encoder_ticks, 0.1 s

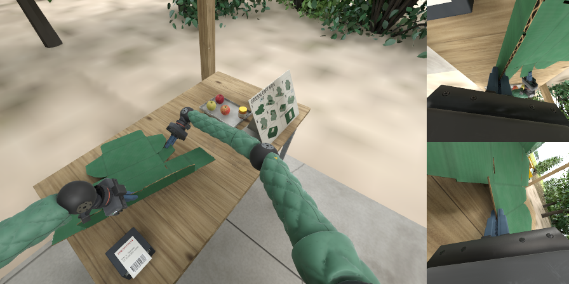R joints 67 31 -68 48 135 -96 13, 942 -226 59, -37 84 -40, 20 49 85, 2. L joints 93 44 -96 121 86 -53 -18, 684 11 185, 17 -51 -84, 98 -3 21, 3. Torso joints 618. Base. Camera 244 -53 843, 56 -37 -74, -56 -83 -1
2816,2399,1274,2593,3580,957,2193,2,3110,2550,953,3420,3031,1447,1849,3,618,0,0,2048

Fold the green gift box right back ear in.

2821,2398,1272,2589,3575,951,2189,0,3112,2551,953,3420,3037,1442,1847,0,618,0,0,2048
